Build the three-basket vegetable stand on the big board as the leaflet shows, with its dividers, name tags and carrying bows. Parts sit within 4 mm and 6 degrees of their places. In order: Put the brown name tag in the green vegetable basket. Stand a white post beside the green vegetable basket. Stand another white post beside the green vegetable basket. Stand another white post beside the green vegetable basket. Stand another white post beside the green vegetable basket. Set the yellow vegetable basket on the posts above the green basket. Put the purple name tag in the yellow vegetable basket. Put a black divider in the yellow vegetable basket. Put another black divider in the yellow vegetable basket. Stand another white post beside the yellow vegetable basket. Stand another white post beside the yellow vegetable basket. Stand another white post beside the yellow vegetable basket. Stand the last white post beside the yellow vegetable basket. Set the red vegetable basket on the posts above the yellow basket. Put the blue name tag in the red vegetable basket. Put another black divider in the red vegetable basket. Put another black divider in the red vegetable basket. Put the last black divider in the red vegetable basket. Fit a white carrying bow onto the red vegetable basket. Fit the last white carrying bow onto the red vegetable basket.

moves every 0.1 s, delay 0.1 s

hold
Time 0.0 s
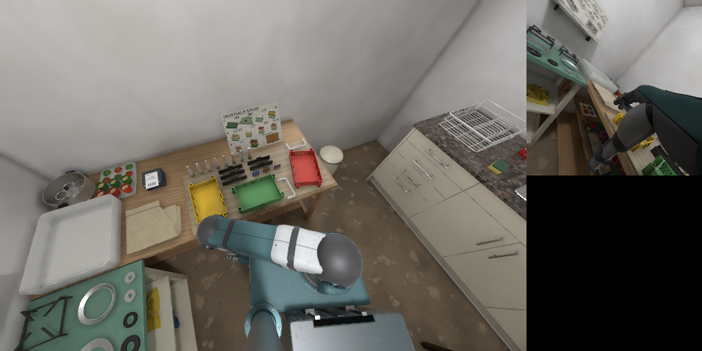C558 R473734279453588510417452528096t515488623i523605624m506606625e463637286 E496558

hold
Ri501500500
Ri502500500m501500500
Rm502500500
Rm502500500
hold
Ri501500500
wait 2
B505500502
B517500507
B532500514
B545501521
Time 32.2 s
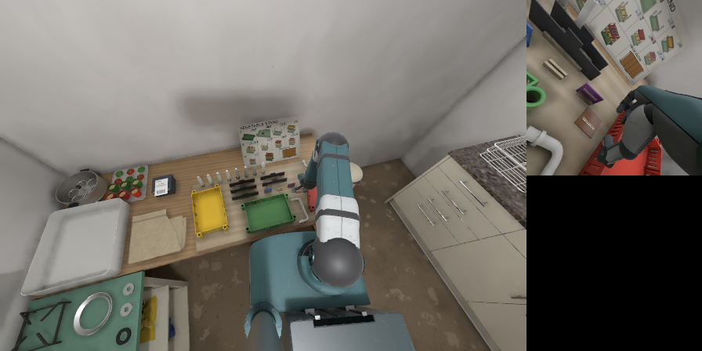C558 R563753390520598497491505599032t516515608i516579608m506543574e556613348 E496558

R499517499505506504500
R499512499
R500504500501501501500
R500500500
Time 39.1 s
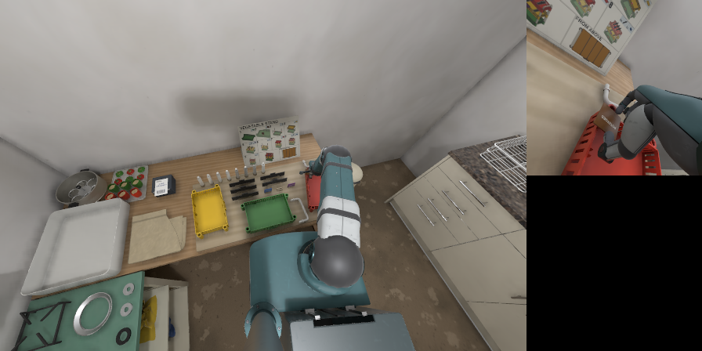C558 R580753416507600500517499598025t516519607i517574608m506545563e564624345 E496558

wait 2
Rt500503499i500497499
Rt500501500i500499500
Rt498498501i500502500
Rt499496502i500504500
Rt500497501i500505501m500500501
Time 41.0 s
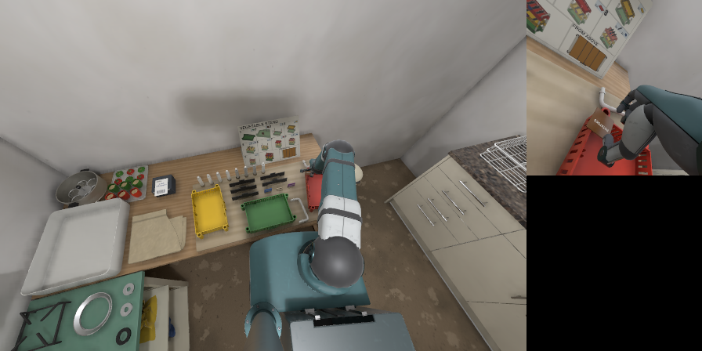C558 R580746416507600500517498598031t515515607i516579608m506544574e564616346 E496558

hold
hold
hold
hold
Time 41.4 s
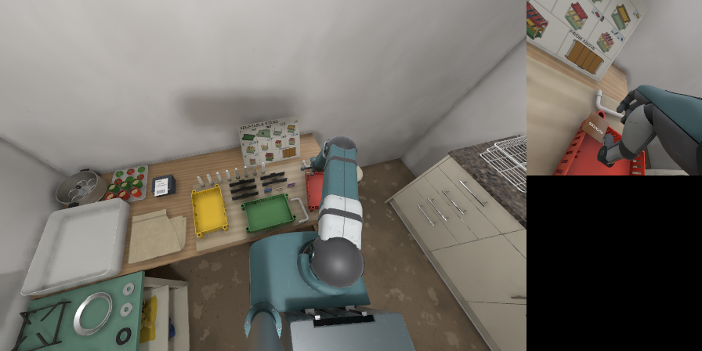C558 R580743416507600500517499598031t515515607i516579608m506544574e564614346 E496558

hold
Rt503508501i502498502m500499501
Rm500500502
Rt503508501i502496499m500500502
Rt503508500i502495499m500500502
Rt503508500i502495499
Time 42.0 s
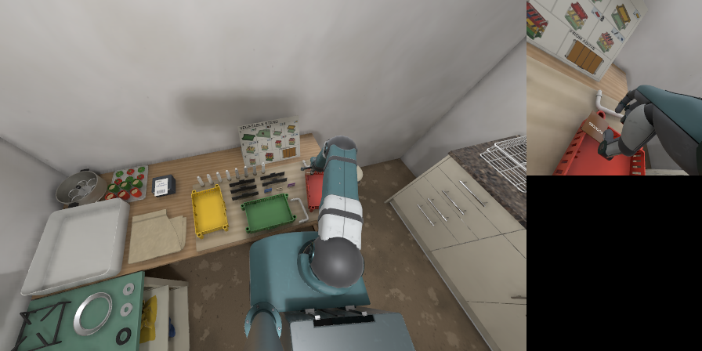C558 R580743416507600500517499598021t519524608i518576608m506543576e564614346 E496558

Rt503508500i502496499m500499502
Rt503508499i502496498
Rt503508499i502496498m500499502
Rt502508499i501496498
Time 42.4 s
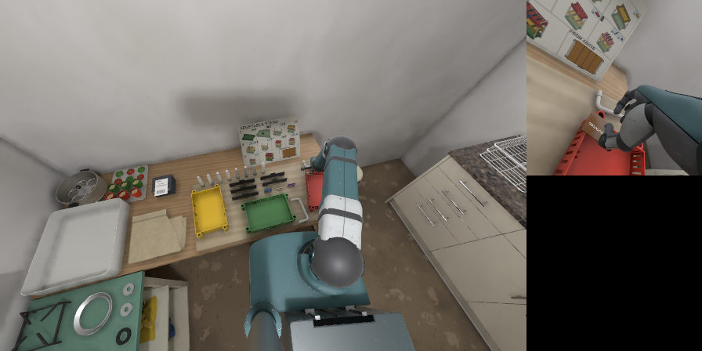C558 R580743416507600500517499598007t522534608i521570607m506542578e564614346 E496558

Rt502507499i501496498m500499502
Rt502505500i501496498
Rt502504501i501496498m500499502
R500498500500501501500t504510502i500491494m500499504
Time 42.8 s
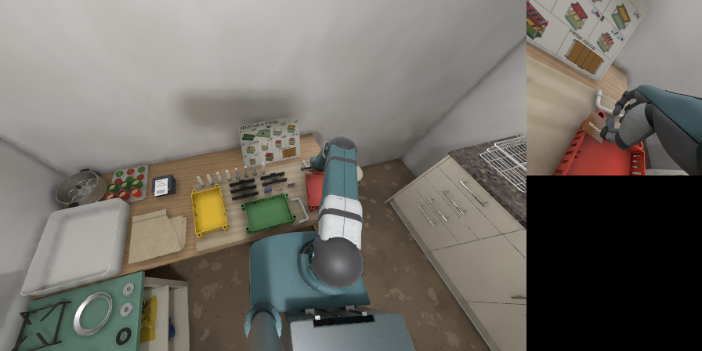C558 R580743416507600500517499598000t525541607i522566605m506541580e564614346 E496558

R501491499502504503500t504508503i500491494m500499504
R501484497505509505500t504508503i500492494m500499504
R501484496508514509500t503508502i500492493m500499504
R501488495510517512500t502506502i499493493m500499504
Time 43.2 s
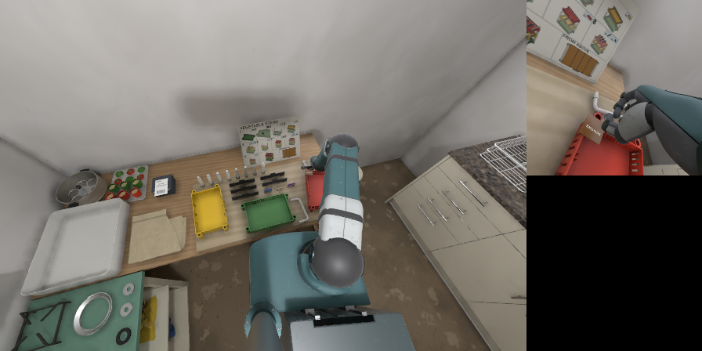C558 R580740416503600503524496597000t529550611i522556598m506540585e564610346 E496558

R501493494511519513500t501503503i498494493m500499504
R502496494512519514500t501500503i498495493m500499504
R501499494512518515500t500499502i499495492m500499504
R501501493512518515500t500499502i500495492m500500504
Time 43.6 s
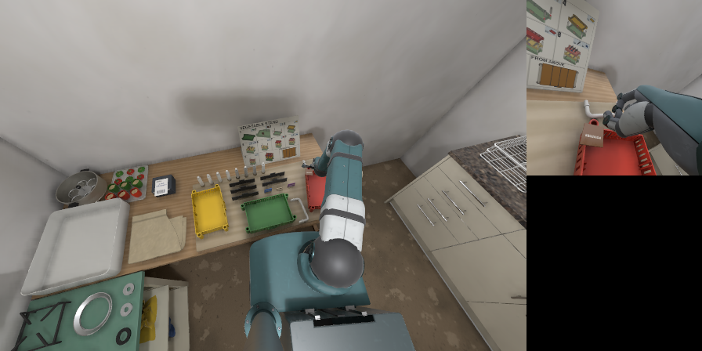C558 R580736414485596524554488583000t531553615i521547588m506538591e566608345 E496558

R501502493513517515500i500496492m500500504
R501503494513517516500i500496492m499500504
R500505493513516517500t500500501i500497492m499500504
R500505494514516517500i500498492m500500504
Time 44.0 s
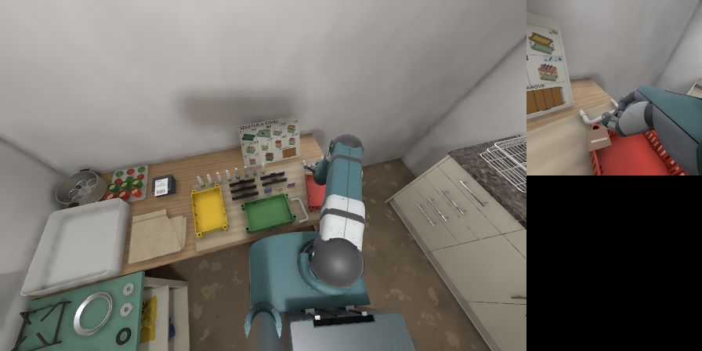C558 R579736412472584547576490564000t531552617i521542578m505538596e567612345 E496558

R501506493514515517500t500499501i500498492m500500504
R501507494514514517500t505499500i500499492m500500504
R500508494514513518500t508499499i500500493m500501504
R500510494514513519500t509500498i500501495m500501504
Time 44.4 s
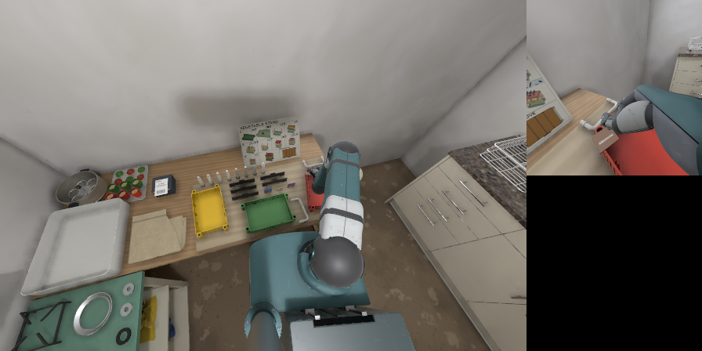C558 R579738410466567566588498547000t532551618i521540569m505538601e568619345 E496558

R500514494514512519500t508501498i500501497m500501504
R500518494514510518500t507501498i500501499m500501504
R500520495511508514500t506501498m500501504
R500520496508505510500t506501498m500501504
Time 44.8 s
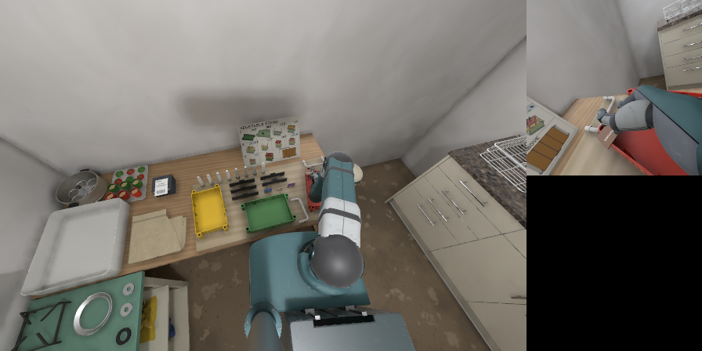C558 R579744408464538585593518531000t544552616i521542564m505540607e567636342 E496558

R500513498504503505500t505501498m500501504
Rt505501498
hold
Rt503500499
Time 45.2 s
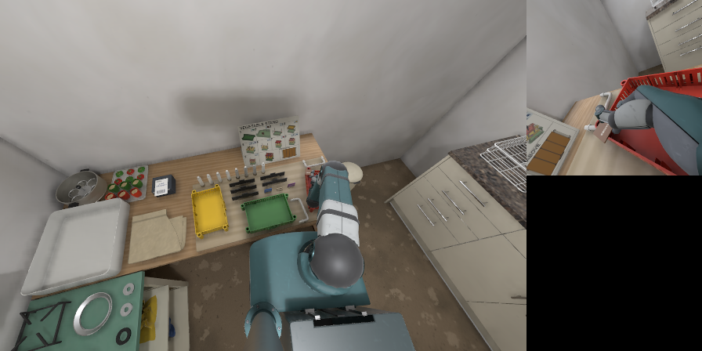C558 R579748408465531588593523529000t551553613i521542564m505541612e566640340 E496558

R501500500500500500500
Rt501500499
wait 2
R500508500
R500515501t500501500
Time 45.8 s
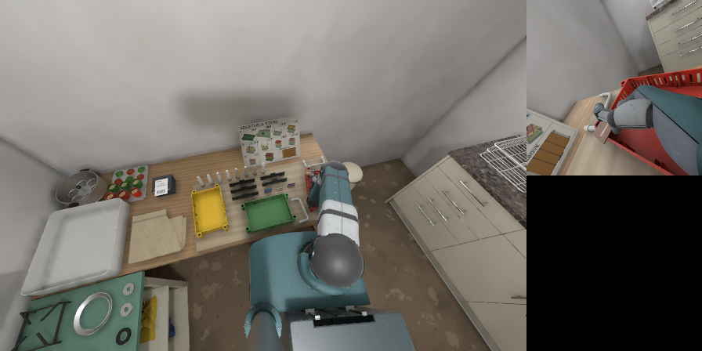C558 R579748408465531588593523529000t553553612i521542564m505541612e566640340 E496558

R500515504
R500511508
R500506511500499500500
R501502512t500499500
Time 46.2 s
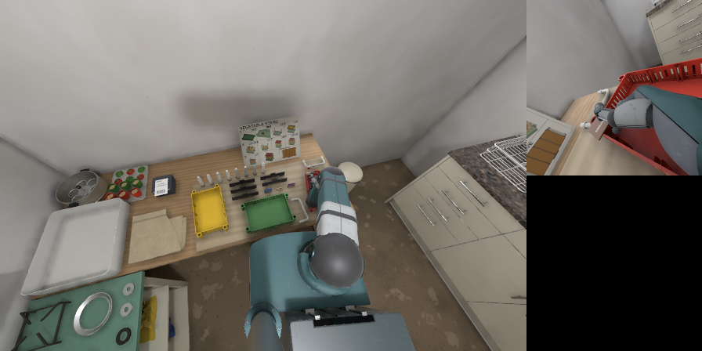C558 R579754410465531588593523529000t553554612i521542564m505541612e565647338 E496558

R502499511
R501498510
R501495507t499500500
R500492503
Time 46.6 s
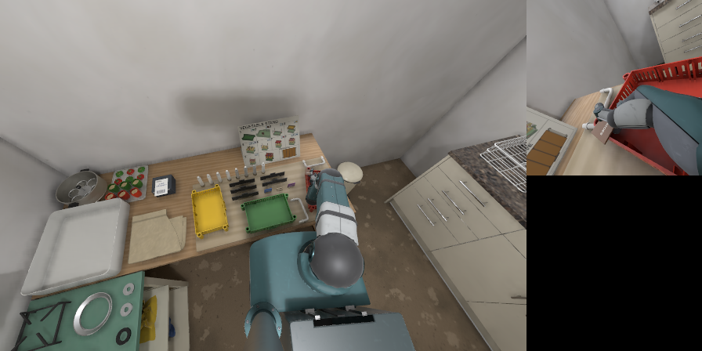C558 R579754415464531588593523530000t553553612i521542564m505541612e564648338 E496558

R500491501
R500492501t500501499
R500495501
hold
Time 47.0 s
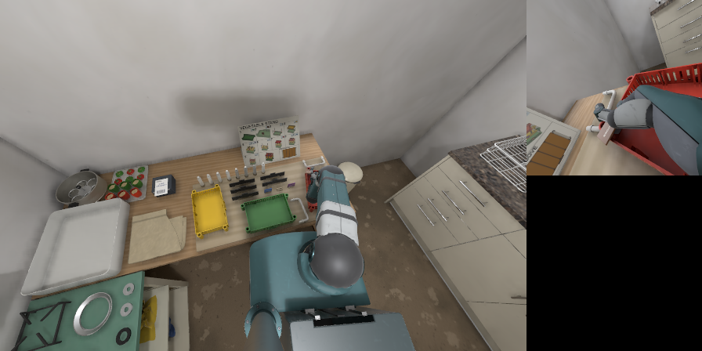C558 R579750416464531588593523530000t552553612i521542564m505541612e565645339 E496558

hold
hold
hold
Rt488500503
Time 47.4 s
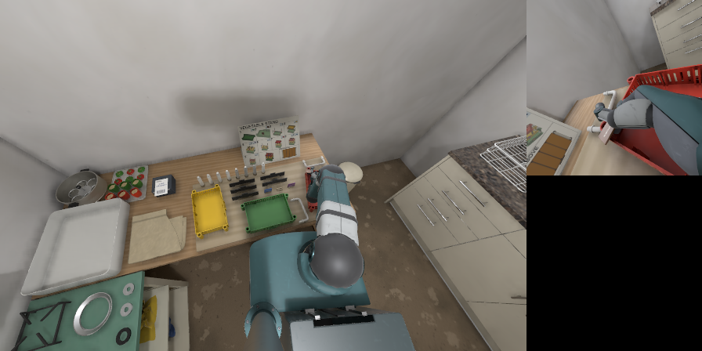C558 R579750416464531588593523530000t552554611i521542564m505541612e565645339 E496558

hold
Rt489500503
Rt490500502
Rt490500501
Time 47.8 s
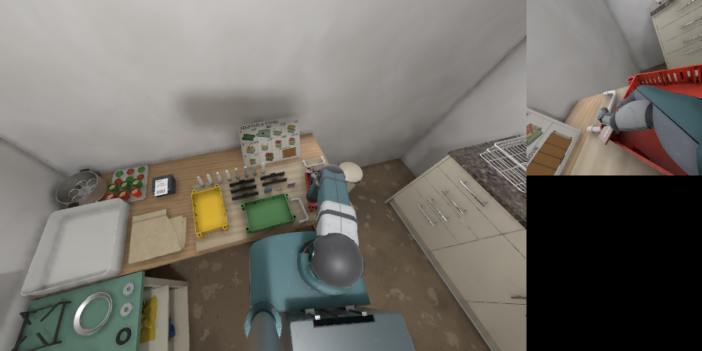C558 R579750416464531588593523530000t538554615i521542564m505541612e565645339 E496558

Rt491500501
Rt492501501
Rt493501500
Rt493501500
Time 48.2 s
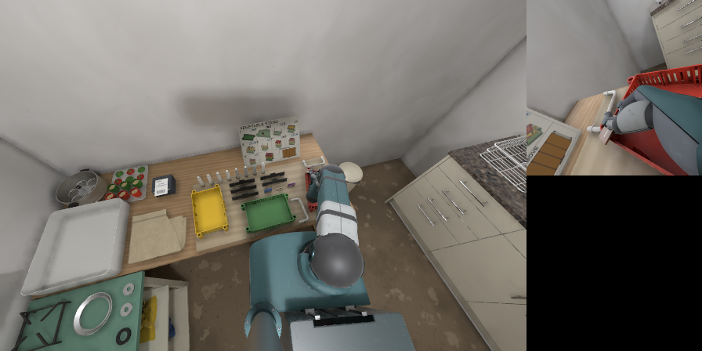C558 R579750416464531588593523530000t528554616i521542564m505541612e565645339 E496558

Rt494501500
Rt495501500
Rt496501500
Rt497498500
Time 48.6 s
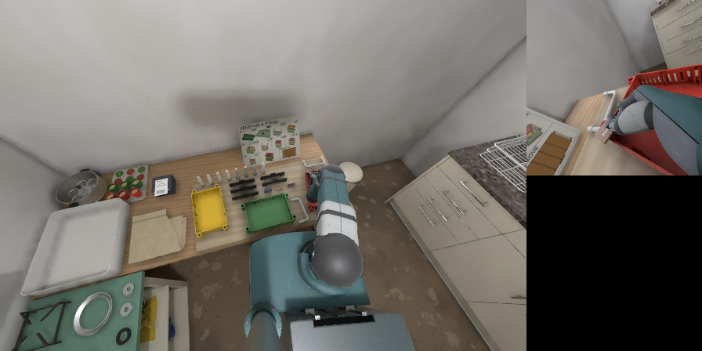C558 R579750416464531588593523530000t522555616i521542564m505541612e565645339 E496558

Rt499493502m500500499
Rt498490503
hold
Rt498491502m500500499
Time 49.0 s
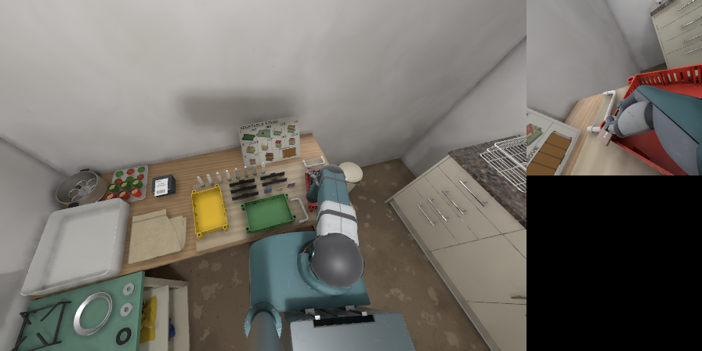C558 R579750416464531588593523530000t522549618i521542564m505541612e565645339 E496558

Rt499495501
R500499500
R500495500
R500491500t500501500m500500502
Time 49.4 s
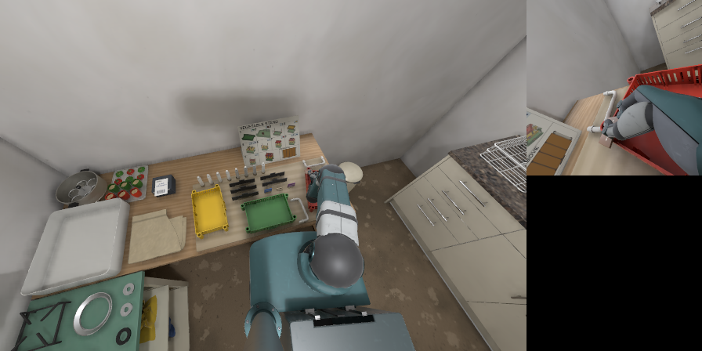C558 R579750416464531588593523530000t521544619i521542564m505541611e565644339 E496558

R500488500t501504499
R500487500t502506498m500500503
R500486500t502507498
R499486501t500507498
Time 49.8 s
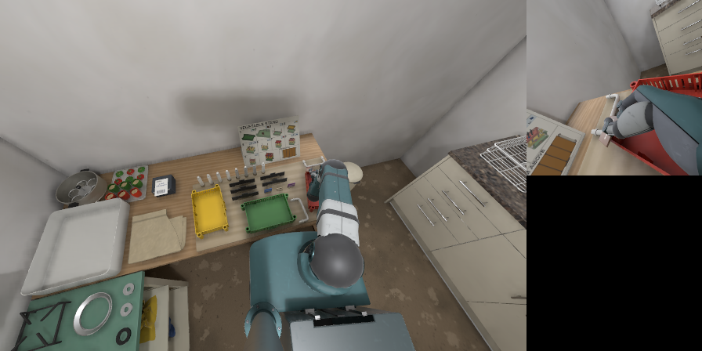C558 R579743416464531588593523530000t524549617i521542564m505542614e565637342 E496558

R499491500t499505498m500500498
hold
Rm500500497
Rt498501500m500499497
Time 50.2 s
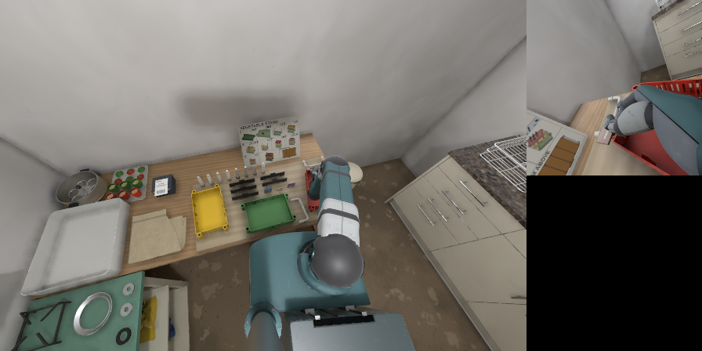C558 R579741416464531588593523530000t523553616i521542564m505542613e566635342 E496558

hold
hold
R497488497498499500500m500498500
R492478491495499501500m500498501
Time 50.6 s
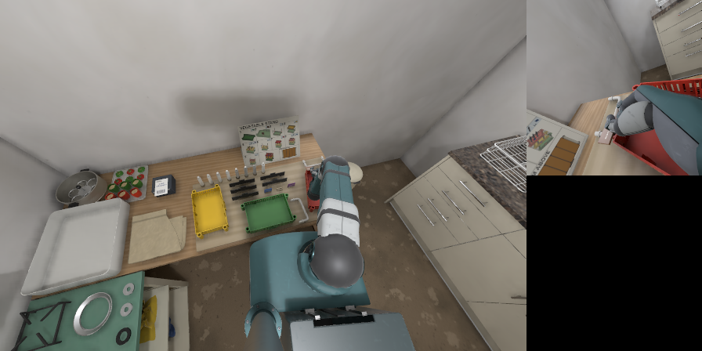C558 R579741415464532588593523530000t522553616i521542564m505542611e566635342 E496558

R483476480490498503500m500498502
R474480471486497504500
R469485466483496504500
R467491465482495504500
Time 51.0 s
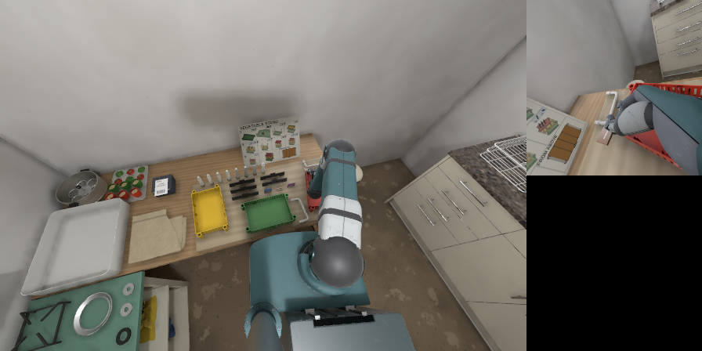C558 R571732406459544580590532529000t522553616i521542564m505540613e564617346 E496558

R466495465482495504500
R467497465482495504500
R467498465481494504500
R467499466481494503500
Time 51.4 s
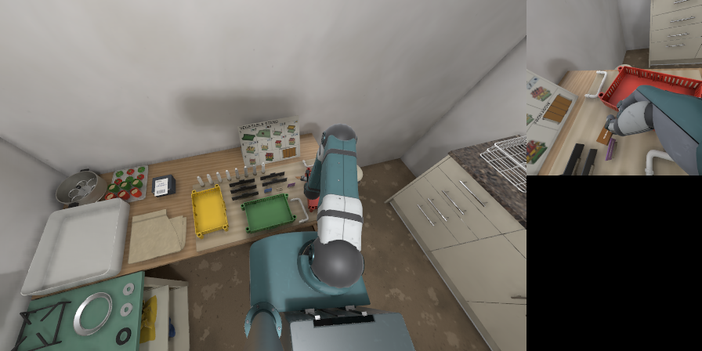C558 R558730389451560563586544525000t522553616i521542564m505540613e559602347 E496558

R467499466482493503500
R467499467482493502500
R468500467482492502500
R468501467482492501500
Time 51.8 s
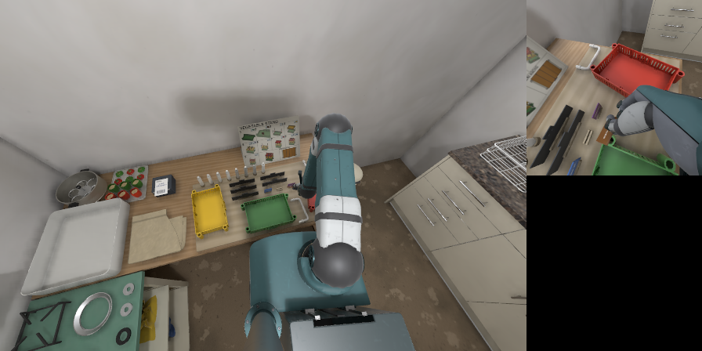C558 R543731372443573538582554520000t522553616i521542564m505540613e549590346 E496558

R469502467482491501500
R469502468482491500500
R469503469482491500500
R469505469483490499500
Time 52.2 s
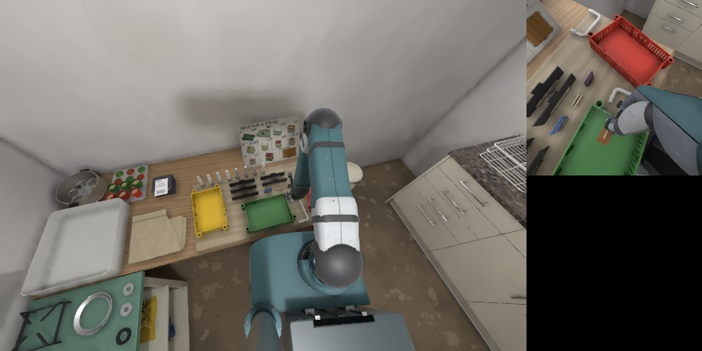C558 R530732357439579511579559515000t522553616i521542564m505540613e539586345 E496558

R470510470483489499500
R473514472484490498500
R479521479488492498500
R486527485492494499500
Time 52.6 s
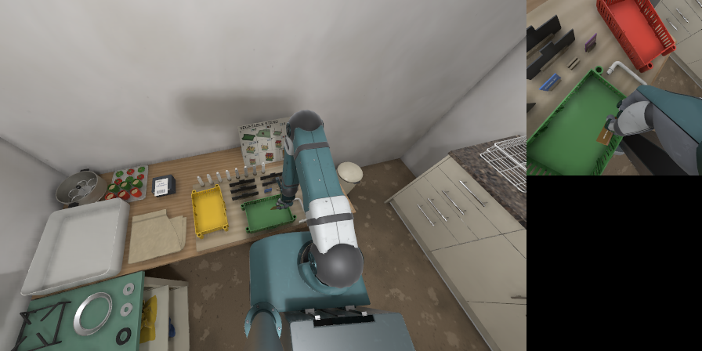C558 R519737346441580487579560513000t522553616i521542564m505540613e530588345 E496558

R494528492495497499500
R499527498
R501525500
R500521500
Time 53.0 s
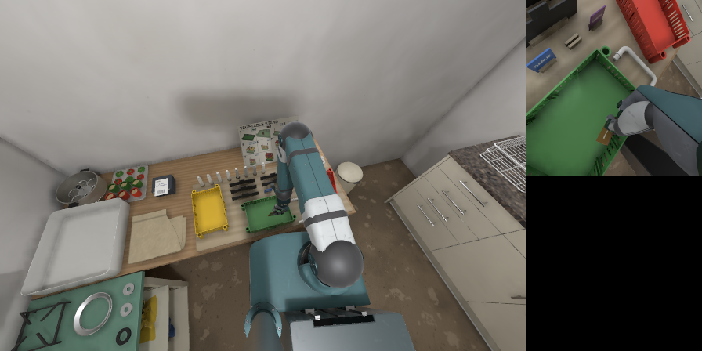C558 R517750343443579480579560512000t522553616i521542564m505540613e525602347 E496558

R500513500
hold
hold
hold
hold
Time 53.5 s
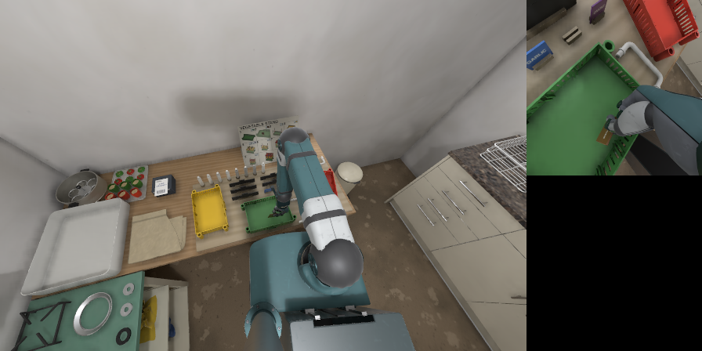C558 R517753343443579480579560512000t522553616i521542564m505540613e525606347 E496558

R500505500
R499509500501499500500
R497508499
R495505499500498500500
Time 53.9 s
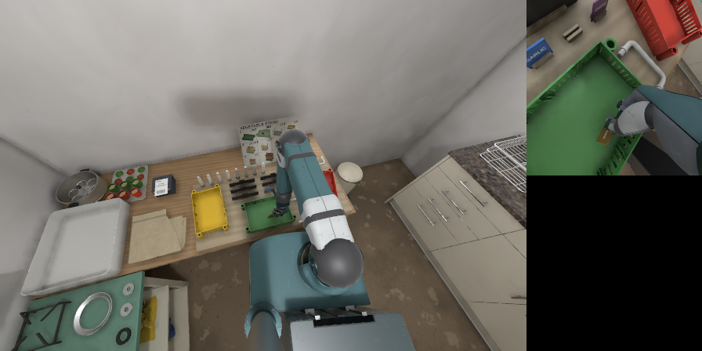C558 R517756343443580480579560513000t522553616i521542564m505540613e524608347 E496558

R494503499500498500500
R494503498500498500500
R495504498500498500500
R495504499500498500500
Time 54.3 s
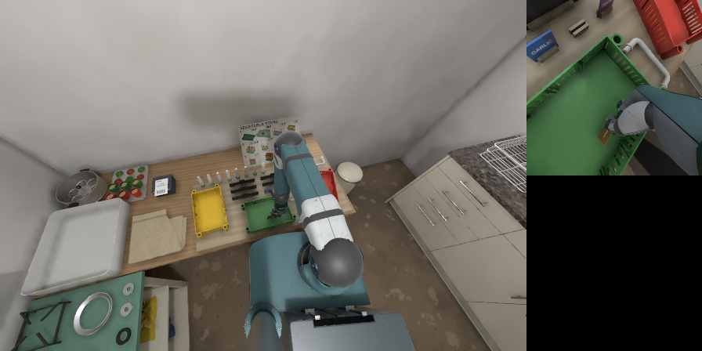C558 R514757342443580479578560516000t522553616i521542564m505539613e522609347 E496558

R497503500
hold
hold
hold
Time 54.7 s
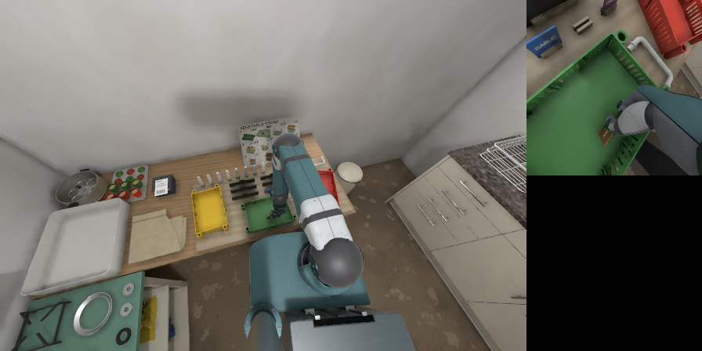C558 R513758342444580478578560517000t522553616i521542564m505539613e521610346 E496558

hold
R500491500
R500482500
R500477499
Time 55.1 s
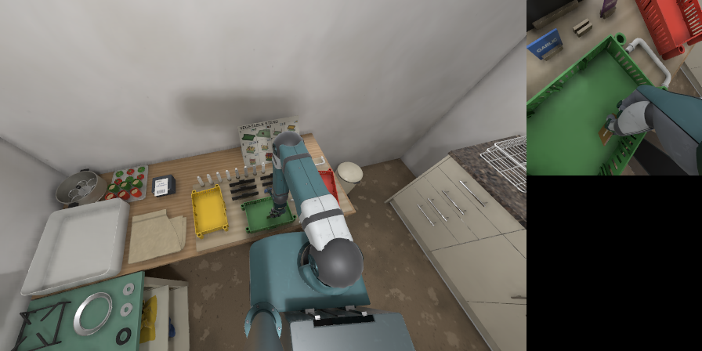C558 R513754342443580478578560517000t522554616i521542564m505539613e521607346 E496558

R500477498
R501480495501500500500
R502485489502501500500
R503490483503502501500
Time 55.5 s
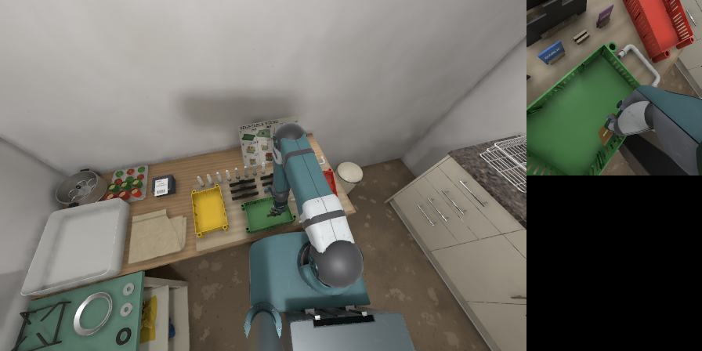C558 R513746340443580479578560517000t522554616i521542564m505539613e521600345 E496558

R504494478503503501500
R504497476504503501500
R504499476504502501500
R504499476504502501500
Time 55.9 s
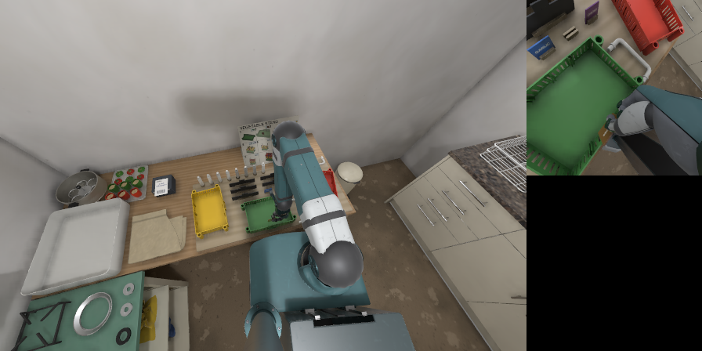C558 R515744330441580486578560518000t522554616i521542564m505539613e519598345 E496558

R503499479503502501500
R502500488
hold
hold
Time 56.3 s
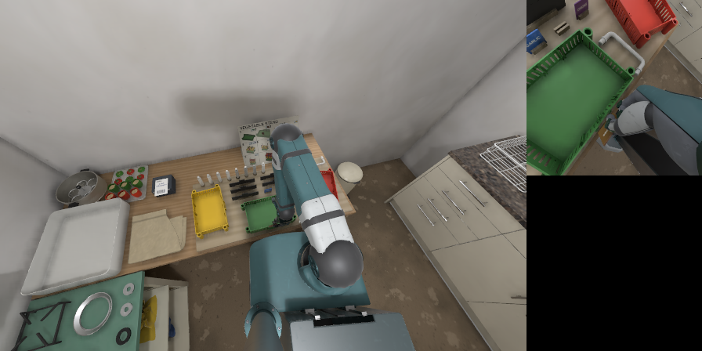C558 R516744325440580490578560518000t522554616i521542564m505539613e518600345 E496558

R500500500
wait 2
R498507500499498500500
R497514500499497500500
R497511503499497500500
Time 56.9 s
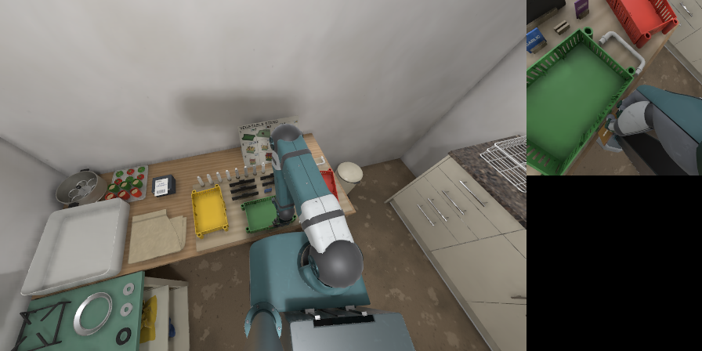C558 R515745324441580489578560519000t522554616i521542564m505539613e518601345 E496558

R497505507
R498502506500500500500
R500502503
R501503502
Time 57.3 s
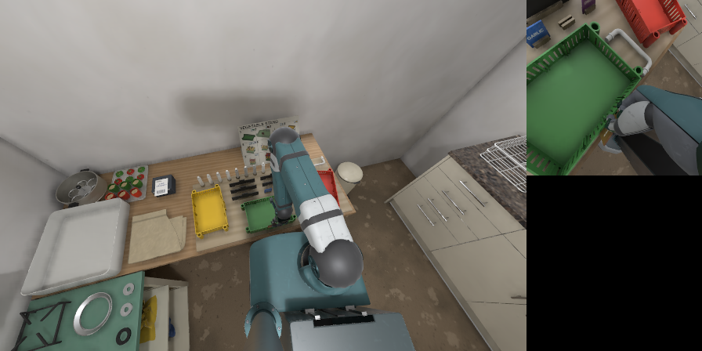C558 R514748326441580486577560520000t522554616i521542564m505539613e517604345 E496558

R502505501
R503504501
R502503501
R502501499
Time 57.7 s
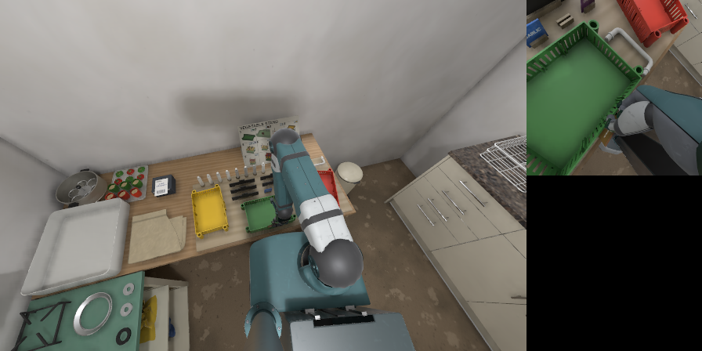C558 R515750327441580487577560520000t522554616i521542564m505539613e518605345 E496558

R502500498
R502500498500501500500
R502499499
R502499500500501500500
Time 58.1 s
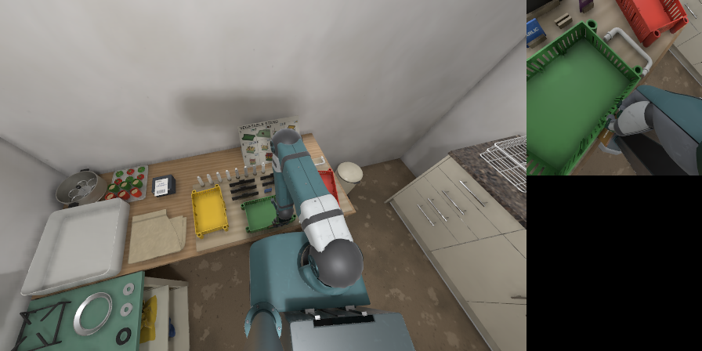C558 R516750326441580487577560519000t522554616i521542564m505539613e519606346 E496558

R502499501
R501499502
R500499502
R500501502
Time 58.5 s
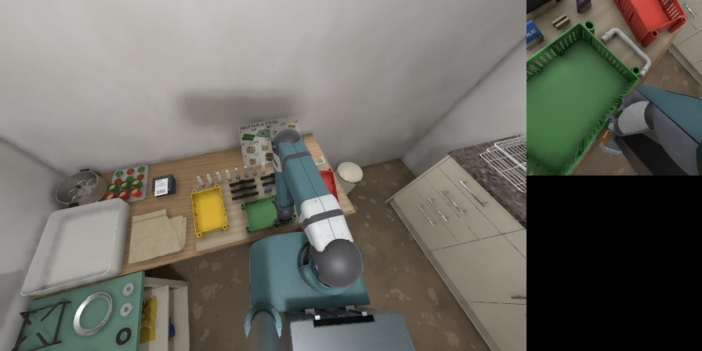C558 R516750327441580487578560519000t522554616i521542564m505539613e520605346 E496558

R500502501
R500503500
R500503500499500500500
R499502499498500499500
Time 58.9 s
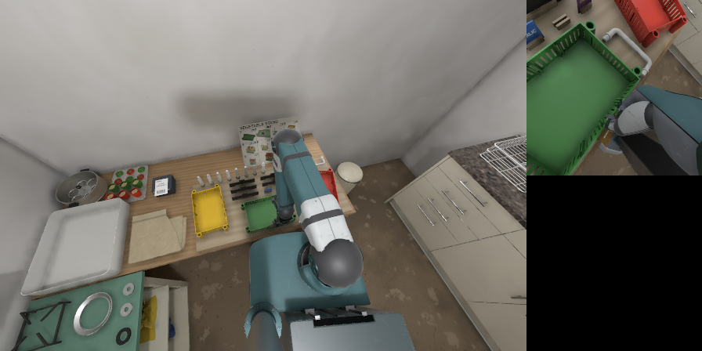C558 R516750327441580487578560519000t522554616i521542564m505539613e520606346 E496558

R498502499497500499500
R497503499497500499500m500504499
R497503499497500499500m500507500
Rm499507500
